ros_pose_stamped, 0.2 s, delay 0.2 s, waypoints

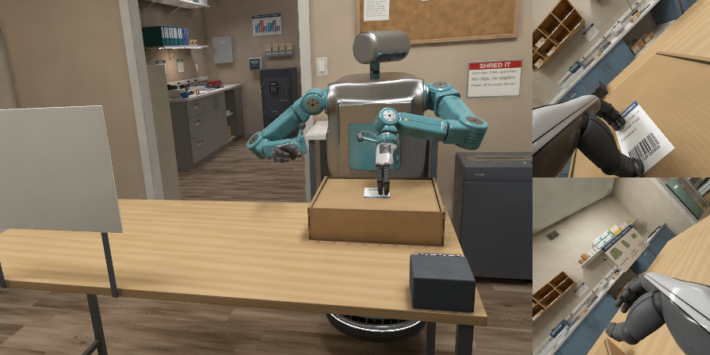R 493 -261 203, 83 56 0, 56 -83 0, 30, tips 15 24 124, 21 69 126, 4 69 125. L 552 28 111, 4 0 -100, -100 -3 -4, 62, tips 16 -4 124, 21 -81 125, 4 -80 125. Base. Camera 1922 23 536, -93 -25 -27, -24 97 -7
right_pose: {position: {x: 0.4925, y: -0.2612, z: 0.2030}, orientation: {x: -0.677, y: -0.206, z: -0.676, w: 0.206}}
right_gripper: {position: 0.0296}
right_thumb: {thumb_x: 0.0150, thumb_y: 0.0243, thumb_z: 0.1241}
right_index: {index_x: 0.0211, index_y: 0.0689, index_z: 0.1257}
right_middle: {middle_x: 0.0038, middle_y: 0.0689, middle_z: 0.1253}
left_pose: {position: {x: 0.5519, y: 0.0283, z: 0.1109}, orientation: {x: -0.719, y: 0.695, z: -0.015, w: 0.012}}
left_gripper: {position: 0.0616}
left_thumb: {thumb_x: 0.0155, thumb_y: -0.0036, thumb_z: 0.1236}
left_index: {index_x: 0.0212, index_y: -0.0807, index_z: 0.1252}
left_middle: {middle_x: 0.0040, middle_y: -0.0799, middle_z: 0.1249}
base: {forward: 0.0000, left: 0.0000, turn_left: 0.000}

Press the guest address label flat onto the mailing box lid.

right_pose: {position: {x: 0.4932, y: -0.2612, z: 0.2025}, orientation: {x: -0.678, y: -0.202, z: -0.677, w: 0.201}}
right_gripper: {position: 0.0295}
right_thumb: {thumb_x: 0.0151, thumb_y: 0.0238, thumb_z: 0.1242}
right_index: {index_x: 0.0210, index_y: 0.0672, index_z: 0.1256}
right_middle: {middle_x: 0.0039, middle_y: 0.0672, middle_z: 0.1252}
left_pose: {position: {x: 0.5612, y: 0.0284, z: 0.1089}, orientation: {x: -0.719, y: 0.694, z: -0.016, w: 0.015}}
left_gripper: {position: 0.0870}
left_thumb: {thumb_x: 0.0156, thumb_y: 0.0013, thumb_z: 0.1233}
left_index: {index_x: 0.0213, index_y: -0.1010, index_z: 0.1243}
left_middle: {middle_x: 0.0045, middle_y: -0.1029, middle_z: 0.1237}
base: {forward: 0.0007, left: 0.0000, turn_left: 0.000}
